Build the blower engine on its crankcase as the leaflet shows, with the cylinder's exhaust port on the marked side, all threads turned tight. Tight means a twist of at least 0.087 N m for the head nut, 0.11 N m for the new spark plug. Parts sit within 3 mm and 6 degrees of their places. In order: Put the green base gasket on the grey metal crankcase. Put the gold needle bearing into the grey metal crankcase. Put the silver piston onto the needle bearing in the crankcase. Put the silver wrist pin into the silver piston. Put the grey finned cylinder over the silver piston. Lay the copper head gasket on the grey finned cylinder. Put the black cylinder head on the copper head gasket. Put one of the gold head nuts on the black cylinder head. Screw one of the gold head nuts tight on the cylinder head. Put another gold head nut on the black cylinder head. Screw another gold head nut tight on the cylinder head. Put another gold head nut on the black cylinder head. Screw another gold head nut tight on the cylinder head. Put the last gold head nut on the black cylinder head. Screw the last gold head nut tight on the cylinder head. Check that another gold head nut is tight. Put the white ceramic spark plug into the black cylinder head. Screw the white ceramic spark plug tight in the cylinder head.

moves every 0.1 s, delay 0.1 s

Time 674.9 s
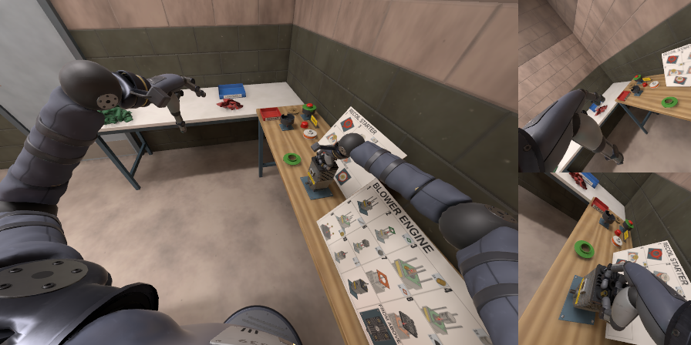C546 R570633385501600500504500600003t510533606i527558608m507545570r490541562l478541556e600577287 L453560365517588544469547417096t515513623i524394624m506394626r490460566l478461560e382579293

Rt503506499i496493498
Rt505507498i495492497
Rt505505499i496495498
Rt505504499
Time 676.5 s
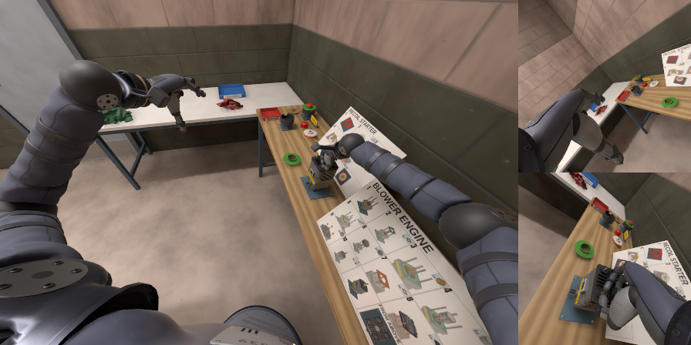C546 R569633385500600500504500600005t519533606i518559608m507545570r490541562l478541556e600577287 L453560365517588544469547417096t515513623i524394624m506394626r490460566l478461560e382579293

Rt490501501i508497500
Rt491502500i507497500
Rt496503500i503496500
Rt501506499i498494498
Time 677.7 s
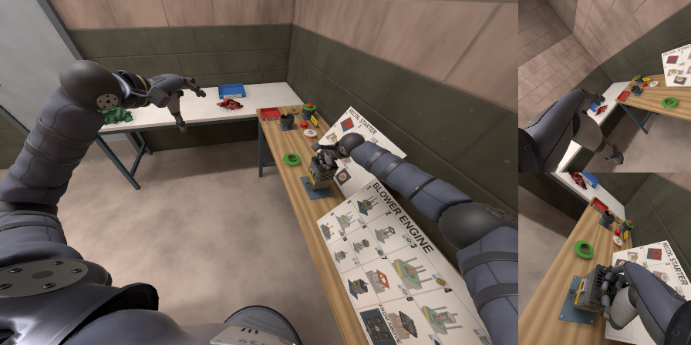C546 R570633385501600500504500600000t514536607i523555608m507545570r490541562l478541556e600577287 L453560365517588544469547417096t515513623i524394624m506394626r490460566l478461560e382579293

hold
Rt504506497
Rt502500499i499500499
Rt502499499i499503499
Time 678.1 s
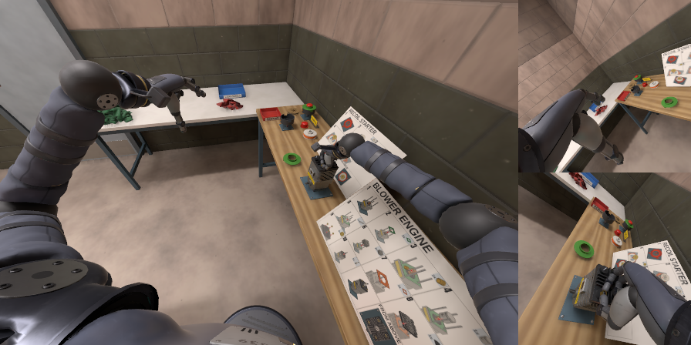C546 R570633385500600500504500600000t518535607i520555608m507545570r490541562l478541556e600577287 L453560365517588544469547417096t515513623i524394624m506394626r490460566l478461560e382579293

Rt502498499i499505499
Rt499498500i500504500
R500500500t495499500i504502500
Rt491501500i508498500
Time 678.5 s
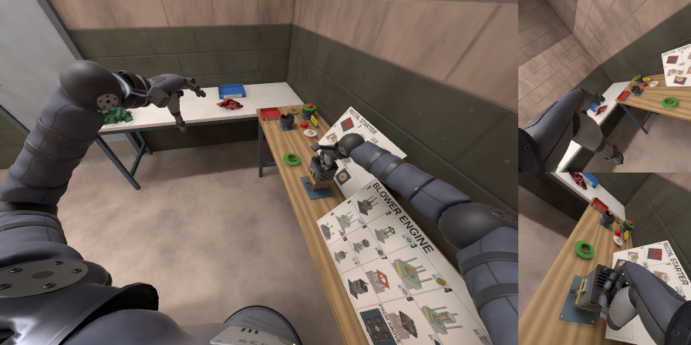C546 R569633385500600500504500600005t519532606i519560608m507545570r490541562l478541556e600577287 L453560365517588544469547417096t515513623i524394624m506394626r490460566l478461560e382579293

Rt490502500i508496500
Rt494503500i505496500
Rt500504499i500494499
Rt504507499i496493498
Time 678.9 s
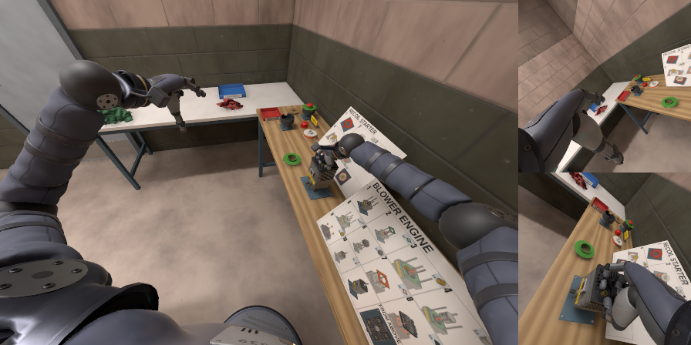C546 R569633385501600500504500600001t509535606i527556608m507545570r490541562l478541556e600577287 L453560365517588544469547417096t515513623i524394624m506394626r490460566l478461560e382579293

Rt505507498i495492497
Rt505505499i496495498
hold
Rt506504498
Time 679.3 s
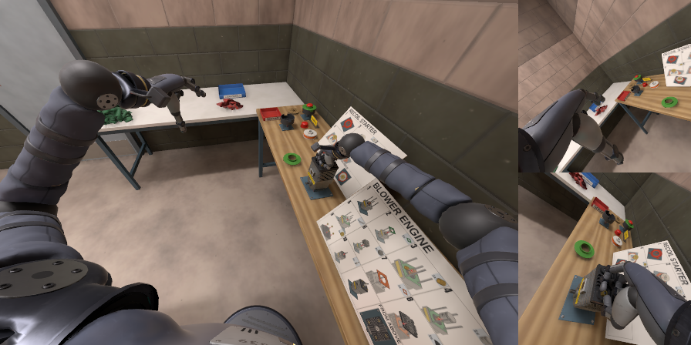C546 R570633385501600500504500600000t511537606i525554608m507545570r490541562l478541556e600577287 L453560365517588544469547417096t515513623i524394624m506394626r490460566l478461560e382579293

Ri497495497
Rt506504497i497495496
Rt506504497i496495496
Rt506505497
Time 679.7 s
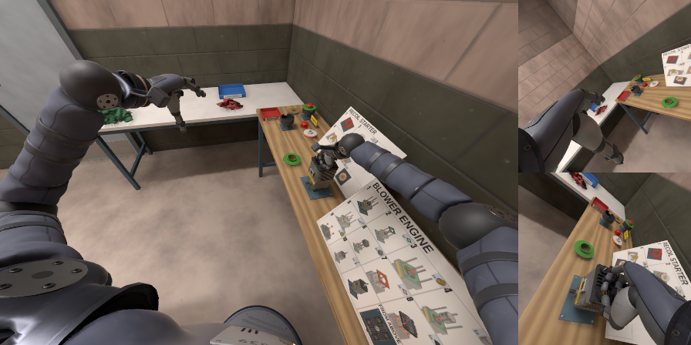C546 R570633385501600500504500600000t514536607i522555609m507545570r490541562l478541556e600577287 L453560365517588544469547417096t515513623i524394624m506394626r490460566l478461560e382579293

hold
Ri500495497
Rt502499500i500502500
Rt502497500i500505500
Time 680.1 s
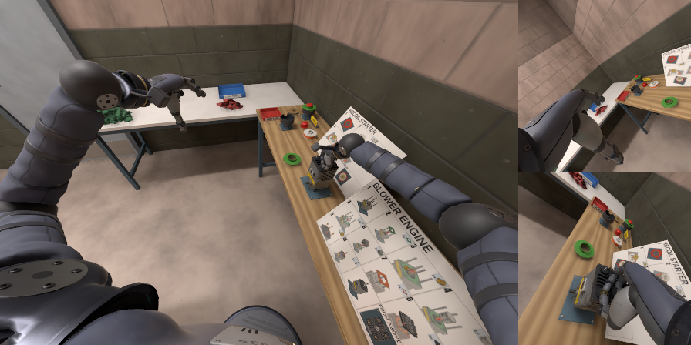C546 R570633385500600500504500600000t518535606i519555608m507545570r490541562l478541556e600577287 L453560365517588544469547417096t515513623i524394624m506394626r490460566l478461560e382579293

Rt501497499i500505499
Rt497499499i503503499
Rt492500500i506500500
Rt490502500i508497500
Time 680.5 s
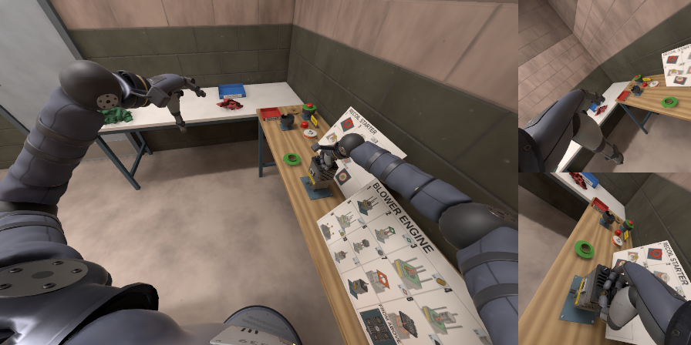C546 R570633385500600500504500600006t518532606i520560607m507545570r490541562l478541556e600577287 L453560365517588544469547417096t515513623i524394624m506394626r490460566l478461560e382579293

Rt492502500i506496500
Rt497504500i502495499
Rt502506499i497493498
Rt505508499i495492498
